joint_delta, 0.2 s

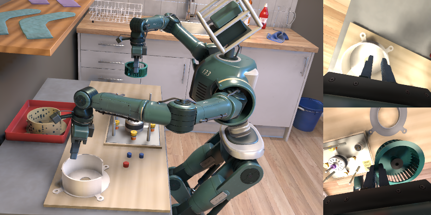R joints 121 46 -100 109 -65 96 -118, 403 -183 224, -1 0 -100, 0 -100 0, 9. L joints 106 49 -107 74 -86 78 -145, 586 365 120, 20 4 -98, 20 -98 0, 22. Torso joints 304. Base. Camera 389 1326 800, -7 -89 -45, -99 3 9

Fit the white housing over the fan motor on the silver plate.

R500499500500500501500491 L517542479476543552445500 B500500500
